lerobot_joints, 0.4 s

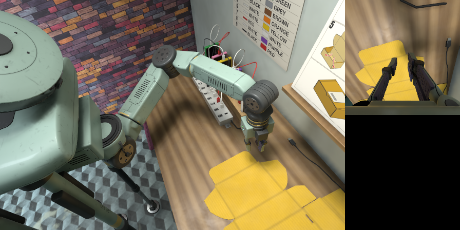R joints -41 108 83 106 71 91 -148, 684 -121 107, 1 -1 -100, 99 -14 1, 27. Torso joints 596. Base. Camera 426 -462 798, 3 66 -75, 94 -28 -20
{"j1.pos": -41.1, "j2.pos": 108.3, "j3.pos": 83.0, "j4.pos": 105.7, "j5.pos": 70.6, "j6.pos": 90.6, "j7.pos": -148.2, "grip.pos": 22, "t1.pos": 596.4, "forward.pos": 0.0, "left.pos": 0.0, "turn_left.pos": 0.0}

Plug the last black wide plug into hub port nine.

{"j1.pos": -41.5, "j2.pos": 104.0, "j3.pos": 91.0, "j4.pos": 105.7, "j5.pos": 77.6, "j6.pos": 78.9, "j7.pos": -154.0, "grip.pos": 22, "t1.pos": 596.0, "forward.pos": 0.0, "left.pos": 0.1, "turn_left.pos": 0.0}
